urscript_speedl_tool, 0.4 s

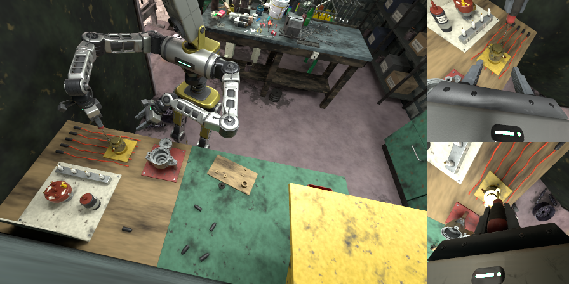R -468 757 580, 0 100 0, -67 0 74, 29. L -295 780 608, -76 62 -20, -25 0 97, 62. Base. Camera 996, 7 83 55, 100 -9 0

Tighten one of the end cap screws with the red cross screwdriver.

speedl(in_tool([-0.001, 0.002, -0.001, 0.00, 0.00, -2.02]), a=5) # right
rq_move(255) # right
speedl(in_tool([0.000, 0.000, 0.000, 0.00, 0.00, 0.00]), a=5) # left
rq_move(111) # left
set_base([0.000, 0.000, 0.000])
